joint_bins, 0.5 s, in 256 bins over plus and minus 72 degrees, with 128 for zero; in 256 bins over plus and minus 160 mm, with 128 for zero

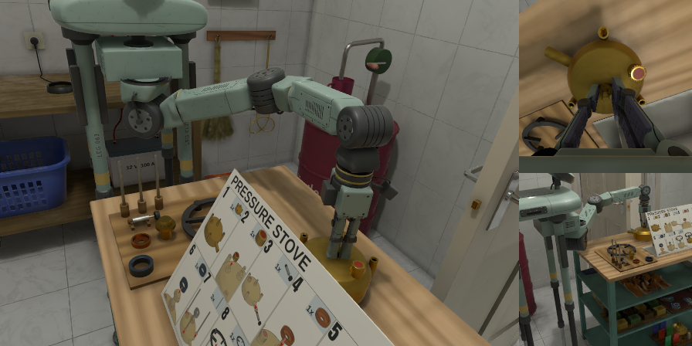R joints -52 110 94 61 71 96 -76, 821 221 109, 0 0 -100, 92 -40 0, 21. Torso joints 606. Base. Camera 1225 -196 563, -76 43 -49, 46 89 7

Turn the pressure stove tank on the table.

128 127 129 129 129 127 128 1 128 128 128 128
